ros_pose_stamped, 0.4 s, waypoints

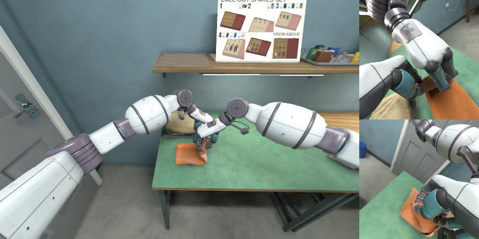R 677 -121 885, 0 5 -100, 0 100 5, 0, tips 22 49 152, 30 71 154, 6 69 153. L 762 -126 885, 1 -2 -100, 1 100 -2, 0, tips 21 -45 154, 30 -66 155, 5 -65 155. Base. Head 0 37. Camera 224 0 1403, 80 0 -60, 0 -100 0
right_pose: {position: {x: 0.6773, y: -0.1207, z: 0.8845}, orientation: {x: -0.002, y: 1.000, z: 0.023, w: 0.002}}
right_gripper: {position: 0.0002}
right_thumb: {thumb_x: 0.0218, thumb_y: 0.0490, thumb_z: 0.1517}
right_index: {index_x: 0.0304, index_y: 0.0706, index_z: 0.1539}
right_middle: {middle_x: 0.0060, middle_y: 0.0685, middle_z: 0.1530}
left_pose: {position: {x: 0.7625, y: -0.1258, z: 0.8849}, orientation: {x: 0.005, y: 1.000, z: -0.008, w: 0.003}}
left_gripper: {position: 0.0001}
left_thumb: {thumb_x: 0.0209, thumb_y: -0.0449, thumb_z: 0.1536}
left_index: {index_x: 0.0303, index_y: -0.0656, index_z: 0.1554}
left_middle: {middle_x: 0.0052, middle_y: -0.0651, middle_z: 0.1552}
base: {forward: 0.0000, left: 0.0000, turn_left: 0.000}
head: {pan: 0.000, tilt: 0.648}

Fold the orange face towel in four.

right_pose: {position: {x: 0.6773, y: -0.0857, z: 0.8795}, orientation: {x: -0.011, y: 0.999, z: 0.043, w: 0.002}}
right_gripper: {position: 0.0000}
right_thumb: {thumb_x: 0.0235, thumb_y: 0.0630, thumb_z: 0.1466}
right_index: {index_x: 0.0297, index_y: 0.0599, index_z: 0.1499}
right_middle: {middle_x: 0.0063, middle_y: 0.0669, middle_z: 0.1520}
left_pose: {position: {x: 0.7624, y: -0.0908, z: 0.8799}, orientation: {x: -0.009, y: 1.000, z: -0.003, w: 0.002}}
left_gripper: {position: 0.0000}
left_thumb: {thumb_x: 0.0229, thumb_y: -0.0662, thumb_z: 0.1465}
left_index: {index_x: 0.0291, index_y: -0.0507, index_z: 0.1493}
left_middle: {middle_x: 0.0059, middle_y: -0.0574, middle_z: 0.1513}
base: {forward: 0.0000, left: 0.0001, turn_left: 0.000}
